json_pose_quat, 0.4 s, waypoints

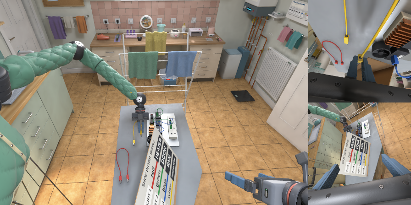R 888 -224 1359, -17 75 -64, 95 -4 -31, 110. L 658 378 941, -7 -60 -80, 99 -13 0, 12. Base. Camera 582 -428 1837, 15 76 -63, 98 -19 1
{"right": {"position": [0.888, -0.224, 1.359], "rotation": [0.378, -0.698, -0.578, -0.189], "gripper": 0.110}, "left": {"position": [0.658, 0.378, 0.941], "rotation": [0.210, 0.713, 0.627, -0.236], "gripper": 0.012}, "base": [0.000, 0.000, 0.000]}

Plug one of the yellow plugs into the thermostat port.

{"right": {"position": [0.889, -0.225, 1.359], "rotation": [0.378, -0.697, -0.580, -0.189]}, "left": {"position": [0.683, 0.404, 0.991], "rotation": [0.055, 0.751, 0.655, -0.061], "gripper": 0.000}, "base": [0.000, -0.001, 0.000]}
